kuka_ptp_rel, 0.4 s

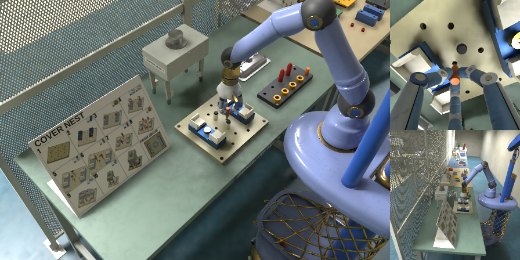R joints -27 28 -5 114 3 40 -11, 443 161 74, -1 -1 -100, 86 51 -2, 9, tips 0 -13 146, 11 6 146, -11 7 146. Torso joints 573. Base. Camera -167 977 1146, 45 -47 -76, -72 -70 0

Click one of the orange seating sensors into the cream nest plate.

PTP_REL {A1 0.07, A2 0.30, A3 0.03, A4 0.00, A5 0.04, A6 -0.29, A7 -0.07}
GRIP(0.0)
SET_thumb({thumb_x 0.0, thumb_y -5.9, thumb_z 4.0})
SET_index({index_x 7.0, index_y 3.8, index_z 6.9})
SET_middle({middle_x -7.6, middle_y 3.8, middle_z 6.8})
